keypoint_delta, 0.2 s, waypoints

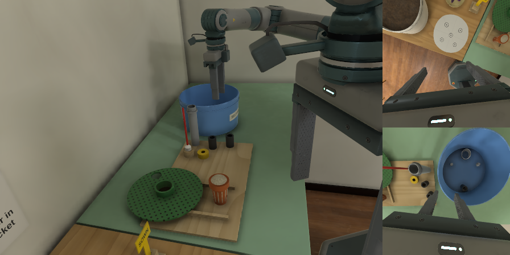R 63 390 976, 0 100 1, 43 -1 90, 52. L 143 258 250, 0 100 0, -20 0 98, 128. Base. Camera 574, -5 47 88, 99 10 0

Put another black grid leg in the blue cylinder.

R476519436493500502507501494 L501500500499499500499499500 B500500500
